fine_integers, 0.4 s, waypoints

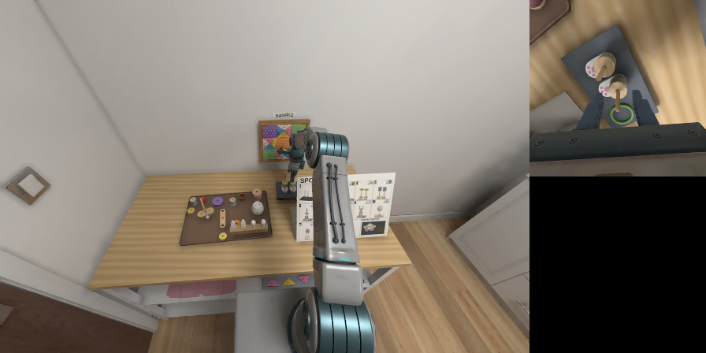R 709 -55 864, -1 0 -100, 91 -42 -1, 41. Base. Camera 5 145 1565, 71 -5 -70, -7 -100 0
70863,-5544,86369,-26400,-16925,189,4101,0,0,0

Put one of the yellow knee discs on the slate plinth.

70521,-3760,91967,-26412,-16933,164,4101,95,0,-6
